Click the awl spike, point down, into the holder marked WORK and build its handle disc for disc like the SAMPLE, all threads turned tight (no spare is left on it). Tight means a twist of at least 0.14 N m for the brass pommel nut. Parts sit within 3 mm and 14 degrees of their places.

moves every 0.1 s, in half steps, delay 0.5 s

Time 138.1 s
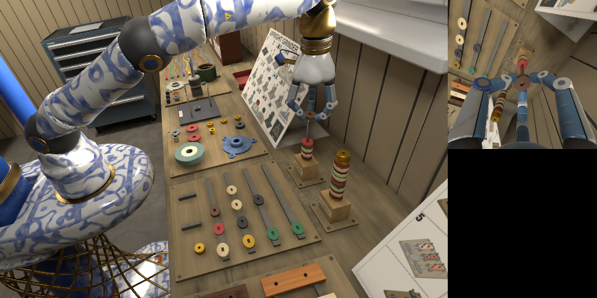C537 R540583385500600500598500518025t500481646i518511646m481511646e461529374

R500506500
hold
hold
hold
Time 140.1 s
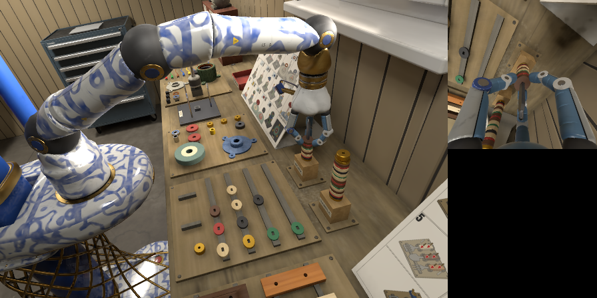C537 R540602385499600499598501518025t500481646i518511646m481511646e461531370

R439490488t500497500i502501500m499500500
R416510482t500493500i503501499m498500499
R406528482t500488500i509504499m492504499
R404544479t500488500i509505500m491505500e442448466
R407552478t500491500
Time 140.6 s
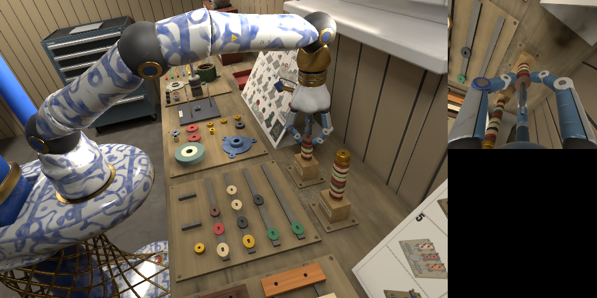C537 R540599385499600499598501518029t500480646i520512646m479513647e460530370

R409556478502500500500
R408554480
R412552481
R420548481
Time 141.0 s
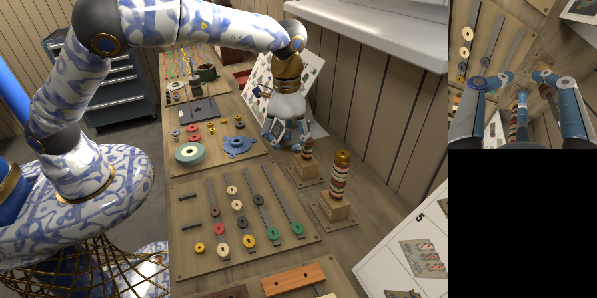C537 R523602382500600499598500518039t500473646i524514646m476514646e448515364

R440536486
R461522491502500500500
R482510496
R494502499
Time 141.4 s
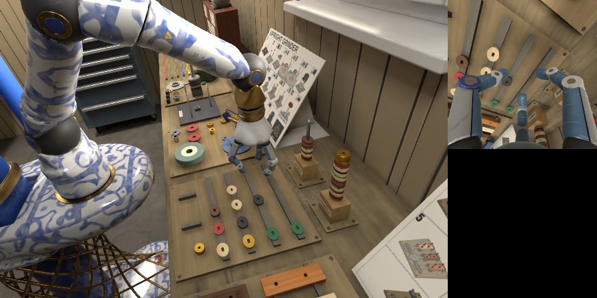C537 R503614377501600499598500518055t500464646i531518646m469518647e437507359

hold
hold
hold
R500510500t500504500i496498500m504498500
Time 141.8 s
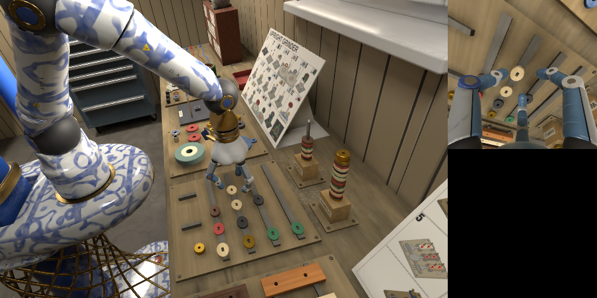C537 R489622374501600500598499518056t500464646i531518646m469518647e433503358

R500520500
R500522500t500504500m504498500
R498520500t500504500i496498500m504497500e512512493
R498514500t500504500i497498500m504497500
R500508500t500504500i497498500m504498500
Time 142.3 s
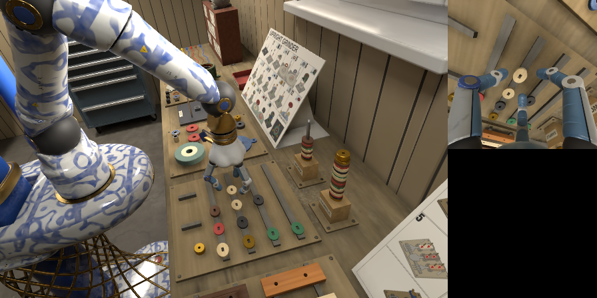C537 R489622374500600500598500518056t500464646i531518646m469518647e432503358

Rt500504500i497498500m504498500
Rt500504500i497498500m504498500
Rt500504500i497498500m504498500
Rt500504500i497498500m504498500
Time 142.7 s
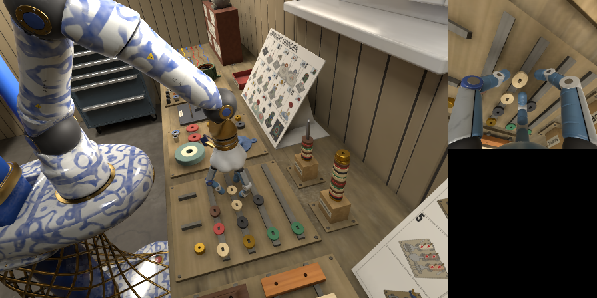C537 R488627374500600500598500518046t500469646i527516646m473516647e435506357

Rt500504500i497498500m504498500
R500496498t500504500i497498500m504497500
R500482498t500504500i496498500m504497500
R504464501t500499500i500499500m501499500
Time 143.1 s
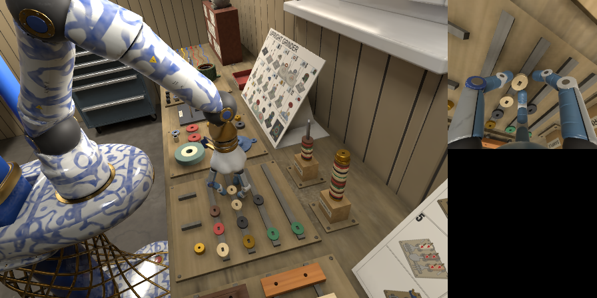C537 R489628374500600500598500518037t500474646i523514646m477513647e436506357

R521442505t500503499i496497498m505497498
R539426509t500506497i492495496m509495495
R556422513t500509496i489494495m511494494
R568428516500500502500
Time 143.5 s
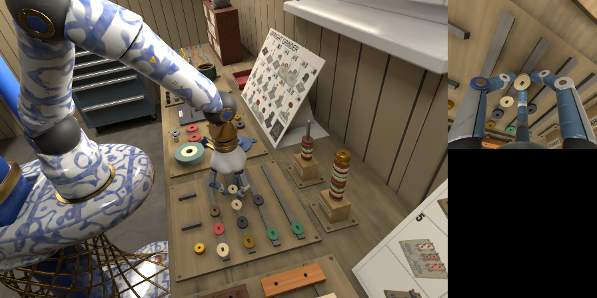C537 R489628374500600500598500518028t500478646i520512646m481511647e435506357

R576430518i490495496
R576430518m509494496
R576428518e535526506
R576430518m508494496
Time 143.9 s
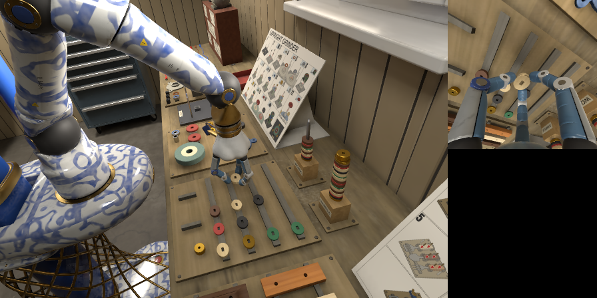C537 R493616375501600500598499518026t500479646i519511646m483510647e431503358

R580434517
R584440520
R588462519
R587486516
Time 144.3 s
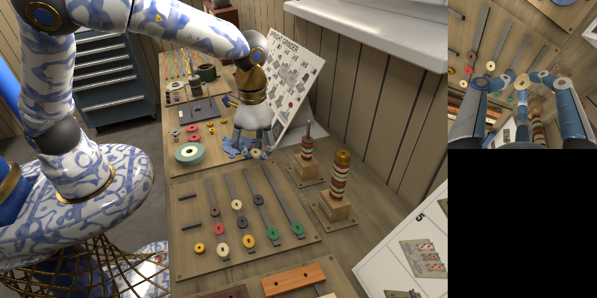C537 R508600379499600500598501518025t500479646i519511646m484510646e436505361

R567500512
R543504508
R522502503
R508502502
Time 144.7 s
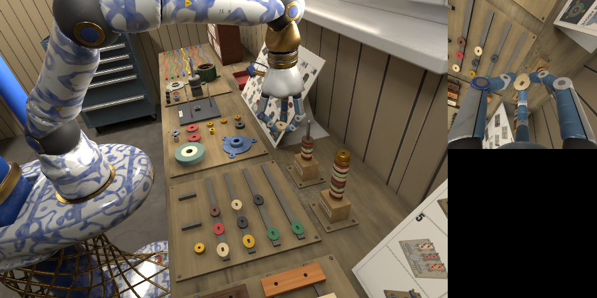C537 R525585383499600500598501518025t500479646i518511646m483510646e447514365

hold
hold
R502504499500492498500
R502508499500484500500
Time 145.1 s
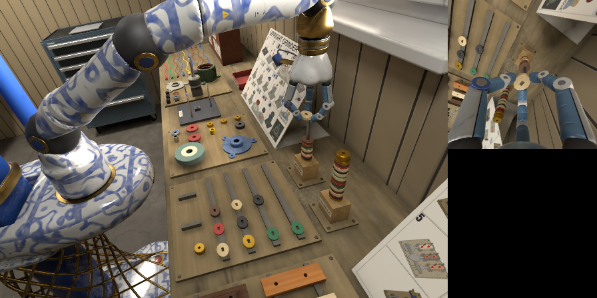C537 R540583385499600500598501518025t500479646i518511646m483510646e460528373

R500508498i491494496m509493495
R500508500
R498508500
R498506500
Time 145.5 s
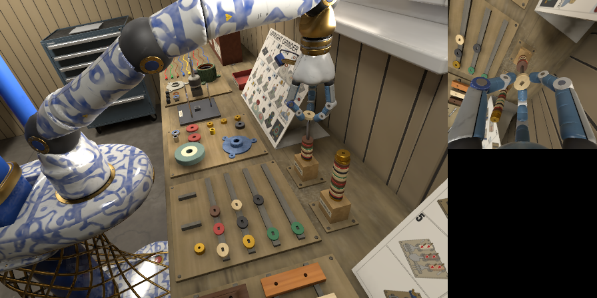C537 R540583385500600500598500518025t500479646i518511646m483510646e461529374

R500502500
hold
hold
hold
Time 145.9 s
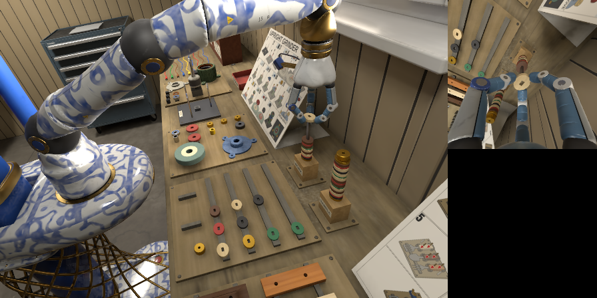C537 R541585385500600500597500525025t500479646i518511646m483510646e461530373

R500512500
R500526500
R500542498
R500554500
R500550500
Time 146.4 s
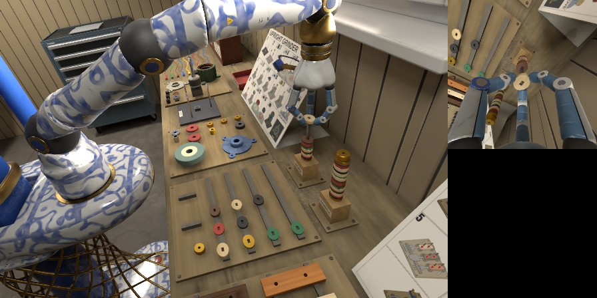C537 R541586385500600500597500525025t500479646i519511646m483510646e461530373

R498538500i492493496m508494496
R498520500
hold
hold
